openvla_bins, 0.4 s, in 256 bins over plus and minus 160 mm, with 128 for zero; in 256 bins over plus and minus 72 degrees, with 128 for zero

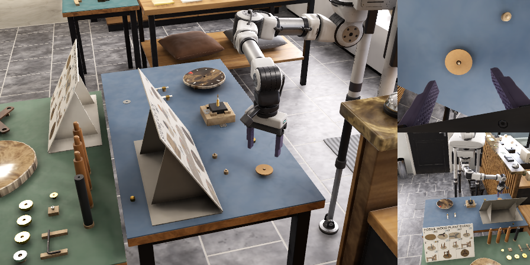R 191 45 1332, 3 84 54, -84 -27 46, 76. Base. Camera 834, -3 -85 -53

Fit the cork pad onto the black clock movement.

130 132 122 128 127 127 176 128 128 128
